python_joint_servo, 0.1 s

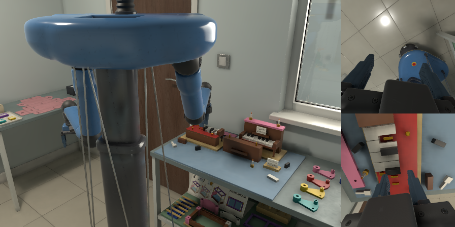R joints 5 27 78 0 -105 111, 593 -262 855, 0 0 -100, -90 44 0, 38. L joints 44 -5 112 0 -107 -27, 310 440 809, 0 0 -100, 30 -95 0, 94. Torso joints 675. Base. Camera -1043 -350 1563, 92 16 -37, 17 -99 -1
right.servo_j([0.090, 0.475, 1.353, 0.002, -1.830, 1.934])
right.gripper.move(0.038)
left.servo_j([0.774, -0.082, 1.950, 0.000, -1.869, -0.472])
left.gripper.move(0.094)
torso.move(0.675)
base.move(0.000, 0.000, 0.000)

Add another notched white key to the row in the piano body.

right.servo_j([0.008, 0.410, 1.473, 0.002, -1.884, 1.759])
left.servo_j([0.775, -0.082, 1.950, 0.001, -1.869, -0.473])
